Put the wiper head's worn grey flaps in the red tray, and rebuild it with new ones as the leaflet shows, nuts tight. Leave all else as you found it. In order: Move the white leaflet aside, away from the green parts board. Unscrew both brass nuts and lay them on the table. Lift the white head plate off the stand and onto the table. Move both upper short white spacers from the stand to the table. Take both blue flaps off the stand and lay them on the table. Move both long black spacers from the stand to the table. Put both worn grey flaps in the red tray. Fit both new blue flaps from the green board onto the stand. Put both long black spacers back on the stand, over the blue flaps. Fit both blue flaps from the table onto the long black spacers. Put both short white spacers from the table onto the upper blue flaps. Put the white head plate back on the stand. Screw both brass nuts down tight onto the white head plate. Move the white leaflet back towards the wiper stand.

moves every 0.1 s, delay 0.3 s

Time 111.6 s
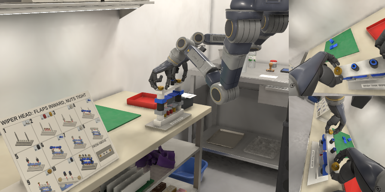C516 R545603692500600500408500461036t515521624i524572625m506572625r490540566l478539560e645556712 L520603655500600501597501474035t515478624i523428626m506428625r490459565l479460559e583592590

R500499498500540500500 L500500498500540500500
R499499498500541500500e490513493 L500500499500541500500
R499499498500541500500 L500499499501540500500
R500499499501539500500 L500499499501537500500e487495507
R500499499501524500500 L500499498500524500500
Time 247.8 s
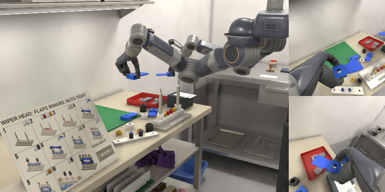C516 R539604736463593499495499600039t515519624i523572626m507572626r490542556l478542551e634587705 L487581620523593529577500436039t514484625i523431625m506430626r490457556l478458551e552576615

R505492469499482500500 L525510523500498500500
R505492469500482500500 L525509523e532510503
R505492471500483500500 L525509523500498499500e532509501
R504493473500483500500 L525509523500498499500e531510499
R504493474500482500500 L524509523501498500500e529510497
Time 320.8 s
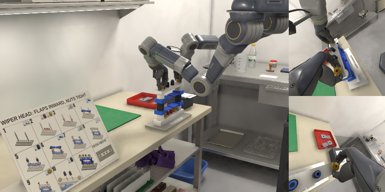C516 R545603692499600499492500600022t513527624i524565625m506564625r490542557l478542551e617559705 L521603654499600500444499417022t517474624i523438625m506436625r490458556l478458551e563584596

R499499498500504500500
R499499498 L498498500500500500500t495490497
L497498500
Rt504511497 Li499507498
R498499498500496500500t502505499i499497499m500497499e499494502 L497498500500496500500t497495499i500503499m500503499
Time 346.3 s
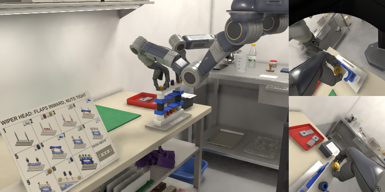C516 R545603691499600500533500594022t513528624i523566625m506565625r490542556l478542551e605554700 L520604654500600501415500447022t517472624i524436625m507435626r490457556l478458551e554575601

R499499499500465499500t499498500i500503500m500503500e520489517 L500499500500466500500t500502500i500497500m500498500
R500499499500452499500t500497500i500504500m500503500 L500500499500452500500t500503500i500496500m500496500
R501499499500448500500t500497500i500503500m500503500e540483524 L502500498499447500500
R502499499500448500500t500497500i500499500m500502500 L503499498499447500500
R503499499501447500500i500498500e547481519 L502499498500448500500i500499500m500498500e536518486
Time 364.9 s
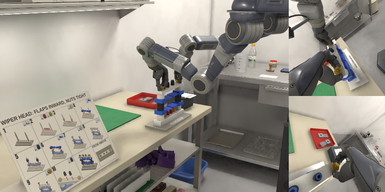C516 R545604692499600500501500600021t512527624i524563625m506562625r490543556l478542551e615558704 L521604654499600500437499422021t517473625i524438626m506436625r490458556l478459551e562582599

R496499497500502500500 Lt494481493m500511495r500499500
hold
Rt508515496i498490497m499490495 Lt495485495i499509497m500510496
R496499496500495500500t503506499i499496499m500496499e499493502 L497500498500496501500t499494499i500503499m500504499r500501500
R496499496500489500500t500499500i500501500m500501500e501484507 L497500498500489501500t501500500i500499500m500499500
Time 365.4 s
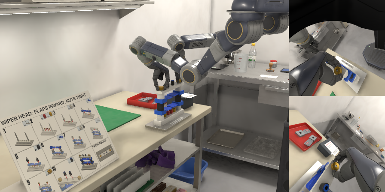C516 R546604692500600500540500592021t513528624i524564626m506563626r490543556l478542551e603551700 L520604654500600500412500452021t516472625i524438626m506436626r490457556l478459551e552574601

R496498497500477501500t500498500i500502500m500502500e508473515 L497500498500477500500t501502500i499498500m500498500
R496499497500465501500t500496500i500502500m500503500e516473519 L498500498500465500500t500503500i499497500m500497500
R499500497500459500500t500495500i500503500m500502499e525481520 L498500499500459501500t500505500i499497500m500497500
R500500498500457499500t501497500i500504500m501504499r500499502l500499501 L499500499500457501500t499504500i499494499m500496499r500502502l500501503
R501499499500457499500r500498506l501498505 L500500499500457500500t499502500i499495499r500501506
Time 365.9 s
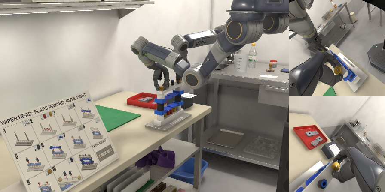C516 R545604691499600501515499599026t513526624i524566626m506567626r490543556l478542551e605545704 L520604654500600500427500432025t516474624i525434626m506433626r490458556l478459551e555577600

R501499499500458500500m501503499r500498504l500498504 L500500498500457500500t499500500m500499500r500501505l501503504
R501499499500458501500m500501500r500498507l501498506 L501500498500458500500i499499500r500500504l501501505
R501498499500460501500t501501500m500499500e536487511 L501499499500460501500i500501500
R501499499500475500500r500499505l501500504 L501499499500474501500t500499500i500502500m501501500r500500502
R500499500500491500500l500500502 Lr500500502l500500502
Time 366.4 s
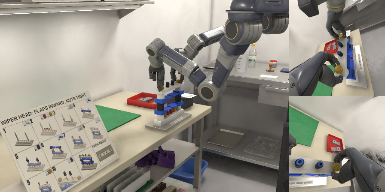C516 R544604691500600500439500579034t514523624i524570626m507571625r490541560l478540555e622537714 L519604654500600500499500400034t515478625i524428625m506429625r490459561l478461555e571589593

Lr500500502
Lr500500502
Lr500500502
hold
R503499499
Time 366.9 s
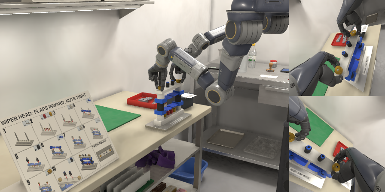C516 R544604691500600500418500557032t515523624i524571626m507570625r490540566l479539559e632533717 L519604654500600500529500404032t515477625i523429625m507430626r490460564l478461559e578592590

R504499500 L503499499
R503499500 L504499499
R502499499 L503499499
hold
hold
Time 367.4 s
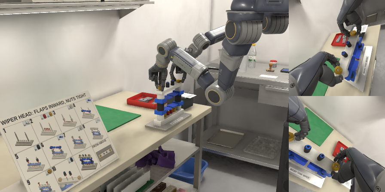C516 R545603692500600500418500557032t515523624i524571626m507570625r490540566l479539559e633533717 L520604654499600500529500404032t515477625i523429625m507430626r490460566l478461559e578592589

Ri500497499m500499500 Lt500498500i500501500m500502500
Rt500504500i500493499m500495500 Lt500495500i500504500m500506500
Ri500494500 Lt500495500i500504500
R500499499500501500500i500499500m500495500 Lt500495500i500504500m500501500
Rt500503500i499502500m500495500 Lt499500500i500504500
Rt501505499i499496499m500498499 L501499498500501500500i500504500
R501500498500501500500t502516496i498490498m499493497r500500498l500501498 Lt500497499i500501500m499503499
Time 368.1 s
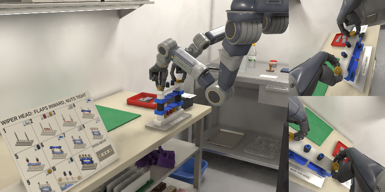C516 R545603692500600500418500557026t515526624i524567625m507567625r490540566l479539559e633533717 L521604654499600500529500404026t515474625i523432625m507433626r490460566l478461559e578592589

R501500498500502500500t502516495r500500497l501501497 L500500499500502500500t501486496i499505498m499508497r500500499l501500499
R501499498500504500500t502518495i499490498m499492497 L500500498500504500500t502478493i499509497m499512496r500500497l501500497
R501499498500506500500t502518494i499490497m500491496r500500497l501501498 L500499498501506500500t502478493i499509497
R501499498500511500500i499489497r500500497l500500498 L500499499501511500500i499510497m500511496r500500497
R500499498500516500500l500500498 L500499499500516500500t501478493r500500497l501500498
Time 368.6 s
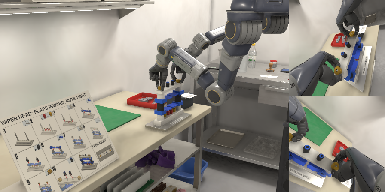C516 R545603692500600500419500559023t515528624i524566625m506565625r490540564l479540558e632534717 L521604654500600499527500404023t515473624i524435625m506433625r490460566l479461559e578592590

R500499498500518500500t504520493i498488496m499489495r500500497l500500498e482506495 L501499499500518500500l501499498
R501499499501518500500t506523492i497487496m499488495l500501498 L501499499500518500500t498475491i498511496m500511495r500500497l500500498
R501499499501518500500t509526490i497487495m499486494r500501497l500501498 L501499499500518500500t497472490i498513496m500512495r500500497l500500498e489492510
R501499499500518499500t510526491l500501498 L501499499500518500500t496471489m500512495l500500498
R502499499500518499500t511526491l500501498e482504493 L501499499500518500500t494472489r500499497l500499498
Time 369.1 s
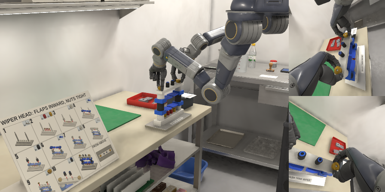C516 R545603691499600500435500576022t511529623i525564625m507566625r491540560l479540554e627537715 L520604654500600500504500400021t519471624i524436625m506435625r490460561l479461555e574591591

R502499499500517500500t512526491r499501499 L501499499500517500500
R502499499500511500500 L500499499501510500500
Lt491473489m500513495r500499499l500499499
Rt512526490r500501499 L500499499500501500500
R501499499 Lt489474489r499499499l500499499
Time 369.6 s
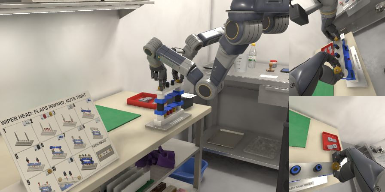C516 R545603691499600500463500593021t510529623i524564625m507566625r490541557l478542551e618540712 L521604654500600500471500404018t522469624i524437625m505435625r490459557l479460552e568587595

hold
Rt509520494i498489497m499489496 Lt495481493i498509497m501510496
Rt503507499i499496499m500496499 L500499500t496493498i499503499m501503499r501500500
R501499499500500500500t500499500i500501500m500501500 L500499500500499500500t500501500i500499500m500499500
R501499499500495500500t500498500i500502500m500502500 L500499499500495500500t499502500i500498500m500498500
R501499499500489500500t500497500i500503500m500503500 L501499499500489500500t499503500i500497500m500497500
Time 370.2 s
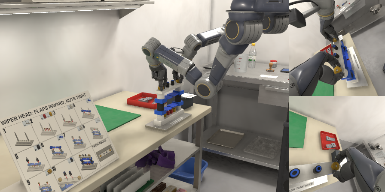C516 R545603691499600500466500594021t512529623i524565625m507566625r490542556l478542551e618540711 L521604654500600500468500405018t522469624i524437625m505435625r490458556l478458551e567586595

R501499499500479500500t500496500i500504500m500504500e518492508 L501499499500478500500t499504500i500496500m500496500
R501499499500470500500t502495500i499504500r500500503l500498504 L500500499500470500500t496506500i500494500m500495500r499500503l500500503
R501499499500467500500t502497500r500499504l500499503e529487510 L501500499500467500500t494505500i500496500m501497500r499501503l500501503
R501499499500468501500t503498500r500498507l501498506 L501499499500468501500t494503500r499501507l501502506
R501499499500480501500t502500501 L501499498500480501500l500501504
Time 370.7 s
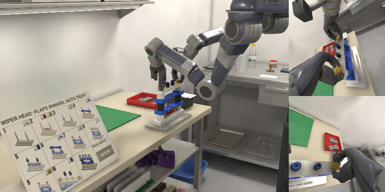C516 R545603692500600500449500586029t512525624i525568625m507569625r490542556l478542551e622538714 L520603654500600500487500401025t523473624i524433625m505432625r491458556l478458551e571588594

R500499498r500499504l500500503 L501500498500493500500t498500500
R499500498500499500500r500500502l500500502 L499500499r500501503l500500502
Rr500500502l500500502 Lr500500502
Lr500500502
Rt500505500i500496500m500496500 Ll501500501
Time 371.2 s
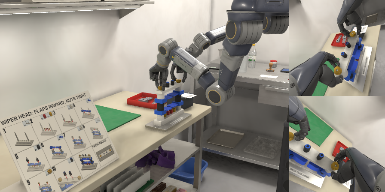C516 R546603692499600500418499557034t515522624i524571625m507571625r490540564l479539557e633534717 L521603654500600500530500405034t516478624i524429625m506429625r490459563l478460557e578592589

Rt500506500m500495500r500500501
R501499498500501500500t500506500i500495500m500495500 Ll500501501
Rt500506500i500495500m500495500 L501500498500501500500l500501501
Rt500500499i500498500m499500500 L500500498
Rt501512497i499496499m499495498r500500499l500500499
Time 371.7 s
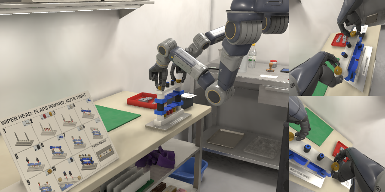C516 R545603692499600500418499557028t515526625i524569625m507568625r490540566l479539559e633534717 L520603654500600500530500404033t516478624i524429625m506429625r490460566l479460559e578592590

Rt502523492i499491497m499490496r500500497l500500497
R501500499500501500500t502524492m500489496l501500497 L501499499500501500500
R500499499500502500500t502521493m500490496r500500497 L501499499500502500500
R500499499500504500500i498491497m500489496r500500497l501501498 L500499498501504500500
R500499499500507500500l500500498e493499499 L500499498501507500500
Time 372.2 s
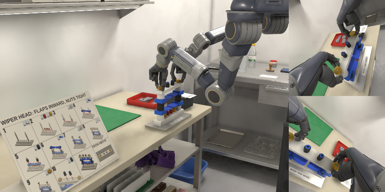C516 R545603691500600500418500558023t515528624i524566625m506566625r490540565l478539558e633534717 L520604654500600500529500404033t516478624i524429625m506429625r490460566l478461560e578592590

R500499499500511500500r500500497l500500498 L500500499500511500500
R501499499501516500500t503522493i499490498r500500497l500500498 L500500499500515500500
R501499499501518500500t504525491i499489497m500487495l500501498 L500499498500517500500
R501499499500518500500t506527490i498488496m499486494r500501497l500501498 L501499499500518500500
R501499500500518500500t508529489i497488496m499485494l500501498e482504494 L501499499500518500500
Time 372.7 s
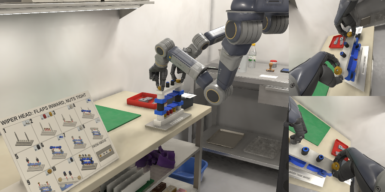C516 R545603691499600500425500566022t514529624i524565625m506566625r490540561l479540555e630535716 L521604654500600500517500402033t516478624i524429625m506429625r490460566l478461560e576591590

R501499500500518500500 L501499499500518500500
R501499500500518500500t511528489r499501499l500501499 L501499499500518500500e489492509
R502499500500517499500 L502500499500516500500
R502499500500511499500t514528489r500502499 L501499499500510500500
L501499499
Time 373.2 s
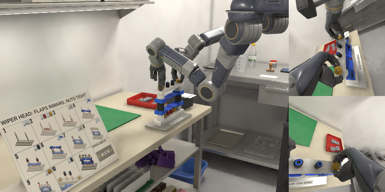C516 R545603691499600500451499587020t509530624i525564625m506566625r490541557l478541552e622539713 L520603654500600500484500401033t516478624i524429625m506429625r490460566l478461560e569588593

hold
hold
Rt514528489i497487496r499501500
hold
L501500500
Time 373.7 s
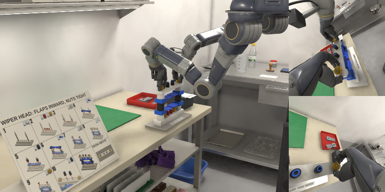C516 R545603691500600500466500594020t510531624i525564625m506566625r490542556l478542551e617541711 L520604654500600500468500405033t516478624i524429625m506429625r490460566l478461560e567586595

hold
hold
hold
Rt506515496i498493498m500492497 Lt499506500i500494500m500494500
Rt499500500i500499500m500499500
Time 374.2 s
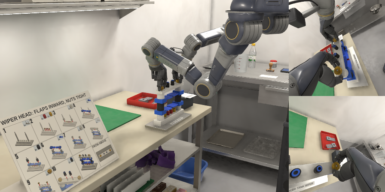C516 R545603691500600500466500594020t513530624i525564625m506566625r490543556l478542551e617540711 L520604654500600500468500405033t516478624i524429625m506429625r490460566l478461560e567586595

Rt500499500i500502500m500501500
R502499500t501498500i500503500m500503500 Lt500502500
Rt501497500i500504500m500504500
Rt501492500i499508500m500508500r500499502l500499501
Rt502488500i499511500m500509500r500500504l500500503
Rt502491500i499508500m500506500r500499504l500499504 L500499499
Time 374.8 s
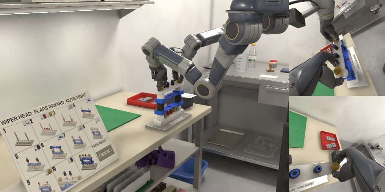C516 R545603691500600500466500594026t513527624i525567625m506568625r490543556l478542551e618540711 L520604654500600500468500405045t515483624i524423625m506423625r490460566l478461560e567586595

Rl501497504
Ri499500500r500497504l501498505
Rr500498504
Rr500499504
R501498499l500500502 L501498499
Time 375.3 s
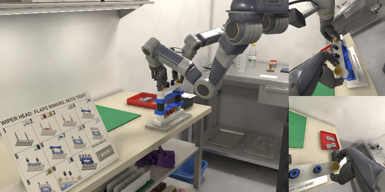C516 R545603691500600500466500594046t515516624i524577625m506577625r490542561l478539556e618540711 L520604654500600500468500405045t515484624i524423625m506423625r490460566l478461560e567586595

R501495499r500500502 L501495499
R501487499 L501484499
R500476499e499487502 L500468498
R501471499500498500500e501483503 L500463498500495500500
R502472499500495500500e505485504 L499473497500487500500
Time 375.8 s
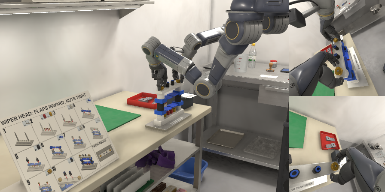C516 R545602692500600500466500594047t515516624i524577625m506577625r490540566l478539560e618540712 L521602654500600500468500405045t515484624i524423625m506423625r490460566l478461560e567586596

R503478501500492500500e510489505 L499484496500483500500
R503484502500489500500e514491506 L499489495500482500500
R503488502500487500500e516492506 L499490495500481500500
R502490502500486500500e516493505 L498490496500481500500
R502489503500487500500e517493505 L498489496500481500500
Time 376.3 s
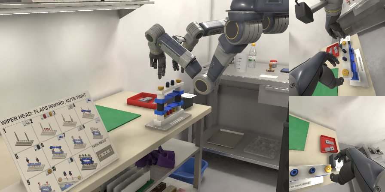C516 R546589692500600500458500591047t515516624i524577625m506577625r490540566l478539560e620533714 L520588653500600500487500401045t515484624i524423625m506423625r490460566l478461560e566583599

R503488503500487501500e519492505 L498489495500481500500
R504488502500487501500 L498488495500482500500
R503487503500487500500 L498487495500482500500
R503487503500487500500 L497487495500481500500
R503487503500487500500 L498489495500481500500
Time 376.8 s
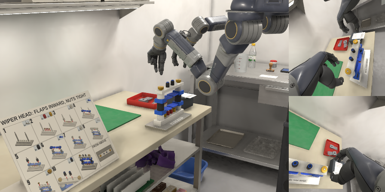C516 R547583694499600500436499577047t515516624i524577625m506577625r490540566l478539560e630528717 L518583651500600500524500403045t515484624i524423625m506423625r490460566l478461560e570584600

R503488502500487500500 L499490495500482500500
R503490502500487500500 L498490495500482501500
R502490502500487500500e515495501 L498490496500481501500e501499501
R502489502500487500500 L498490496500481500500e506494507
R502491501501490501500 L498493495500486500500e506494509
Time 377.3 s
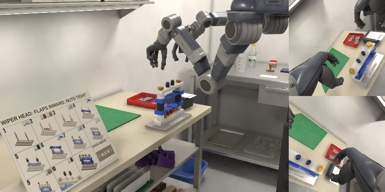C516 R549576696500600500419500558047t515516624i524577625m506577625r490540566l478539560e640526718 L517576649500600500556500417045t515484624i524423625m506423625r490460566l478461560e572583602

R501496500500495501500 L500496497500494500500
R501499498
R500499498
hold
hold
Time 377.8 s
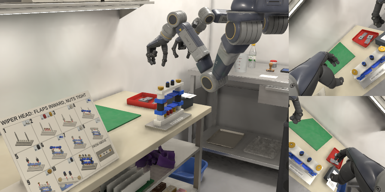C516 R549573698499600500410499543047t515516624i524577625m506577625r490540566l478539560e646524718 L516573648500600500575500433045t515484624i524423625m506423625r490460566l478461560e574582604

hold
R501500498 L501500498
hold
L500499498
hold
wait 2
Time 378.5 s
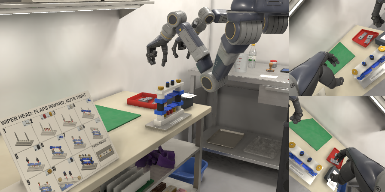C516 R549573698499600500410499544047t515516624i524577625m506577625r490540566l478539560e646524718 L516573648500600500574500433045t515484624i524423625m506423625r490460566l478461560e574582604

B500505500
B501513500
R499499496 L499500496 B503522499
R497499494501500499500 B504531499
B505540500
B506548500
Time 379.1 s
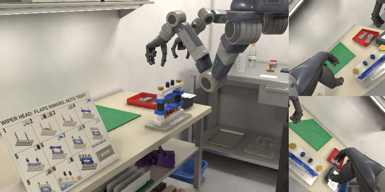C516 R548573696499600499410499544047t515516624i524577625m506577625r490540566l478539560e645524716 L515573646499600500574500433045t515484624i524423625m506423625r490460566l478461560e572582602

B507554500
B507558499
B507562499
B508565499
B508567499
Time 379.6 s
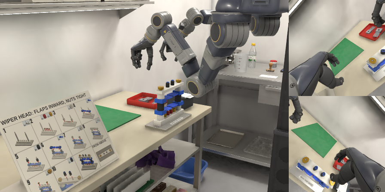C516 R530573676500600500410500544047t515516624i524577625m506577625r490540566l478539560e629524699 L497573626500600500574500433045t515484624i524423625m506423625r490460566l478461560e557582585

B508568499
B508567500
B508564500
B507560499
B506555499
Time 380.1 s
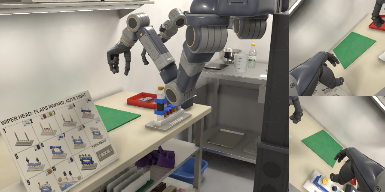C516 R507573648500600500410500544047t515516624i524577625m506577625r490540566l478539560e606524671 L473573598500600500574500433045t515484624i524423625m506423625r490460566l478461560e534582557

B506550500
B505543500
B504535499
B503526500
B502518500
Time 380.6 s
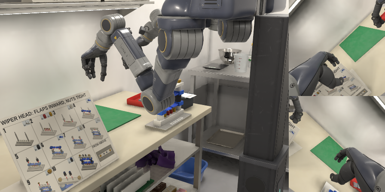C516 R487573624500600500410500544047t515516624i524577625m506577625r490540566l478539560e585524646 L453573575500600500574500433045t515484624i524423625m506423625r490460566l478461560e512582533

B501509500
hold
hold
hold
hold
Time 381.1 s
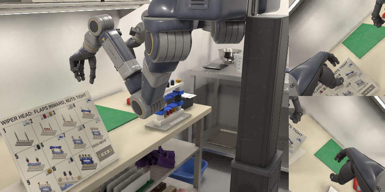C516 R480573616500600501410500544047t515516624i524577625m506577625r490540566l478539560e577524636 L446573566500600500574500432045t515484624i524423625m506423625r490460566l478461560e504582523

hold
R481502482499501497500t500502500i500498500m500498500 L482503481498498497500t500498500i500501500m500501500
R464505468497502493500t501504500 L465505468495497494500t500496500
R456507462496503492500t501514498i500494499m500493498r500500498l501500498e433496489 L457507463495496493500t501487498i499506500m500506499r500500498l501499498
R456507463496503492500t500504500i500498500m500498500r501500500l501500500e437496483 L457508462495496493500t500496500i500501500m500502500r501500500l501500500
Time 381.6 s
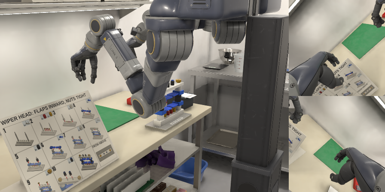C516 R480573616500600500411500545047t515516624i524577625m506577625r490540566l478539560e577524636 L446573566500600499574500432045t515484624i524423625m506423625r490460566l478461560e504582523

R459505464496502493500t501511498i500493499m500494498r500500498l501500498e440498477 L460506463495497494500t501489498i499506499m500506499r500500498l500500498
R462505464497502494500t500494501i500502501m501502501r500500501l500500501e446500474 L463505463495497495500t499506501i500499500m500499501r500500501l500500501
R462505464497502494500e447501468 L463505463495497495500
R461506464497502494500 L462505464496496494500
R459506464496502494500 L460506464495496494500
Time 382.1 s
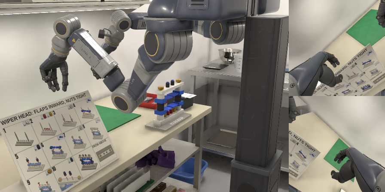C516 R456577596515599492414517548030t516526623i524571625m506571624r490540565l479539559e544523629 L423577546513599490577483439030t516473623i523428625m506428625r490460565l479461558e489577522

R459506465496503493500 L460506464495496494500
R463506468496503494500e460504449 L464506466496497494500
R467505470496502495500e466502447 L468505470496497495500
R477504479497501497500 L478503478497497497500
R492502491499501499500 L492501490
